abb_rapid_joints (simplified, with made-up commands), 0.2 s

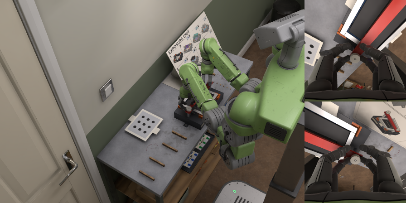R joints 13 -8 50 77 105 165 154, 471 -286 117, 0 0 -100, 47 -88 0, 19, tips 18 -18 146, 18 18 147, -18 19 147, -18 -19 147. L joints -36 -1 83 15 140 119 -151, 465 -86 117, 0 0 -100, -84 -55 0, 20, tips 19 18 147, 18 -18 147, -18 -19 147, -18 19 147. Torso joints 790. Base. Camera -134 942 1562, 41 -50 -76, -82 -56 -7
T_ROB_R: MoveAbsJ [12.7,-8.5,49.6,77.2,104.5,165.0,154.2], v10, fine, tool0;
T_ROB_R: g_MoveTo 19.5;
T_ROB_R: Set_thumb [18.1,-17.8,146.5];
T_ROB_R: Set_index [18.4,17.7,146.7];
T_ROB_R: Set_middle [-18.4,19.1,147.0];
T_ROB_R: Set_ring [-18.4,-19.0,146.8];
T_ROB_L: MoveAbsJ [-36.4,-1.1,83.0,14.8,139.7,119.1,-150.9], v10, fine, tool0;
T_ROB_L: g_MoveTo 19.9;
T_ROB_L: Set_thumb [18.5,17.9,146.8];
T_ROB_L: Set_index [18.4,-18.0,146.7];
T_ROB_L: Set_middle [-18.4,-18.9,146.9];
T_ROB_L: Set_ring [-18.4,19.1,147.0];
Set_torso [790.1];
Set_base [0.0,0.0,0.0];

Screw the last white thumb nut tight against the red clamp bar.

T_ROB_R: MoveAbsJ [12.6,-8.7,49.8,77.2,104.5,165.1,154.0], v10, fine, tool0;
T_ROB_R: g_MoveTo 19.3;
T_ROB_R: Set_index [18.4,17.5,146.7];
T_ROB_R: Set_middle [-18.4,8.1,143.9];
T_ROB_R: Set_ring [-18.4,-8.0,143.7];
T_ROB_L: MoveAbsJ [-36.4,-1.1,83.0,14.8,139.6,119.3,-150.8], v10, fine, tool0;
T_ROB_L: g_MoveTo 20.0;
T_ROB_L: Set_thumb [18.5,17.5,146.4];
T_ROB_L: Set_index [18.4,-17.8,146.4];
T_ROB_L: Set_middle [-18.4,-7.0,143.1];
T_ROB_L: Set_ring [-18.4,8.0,143.2];
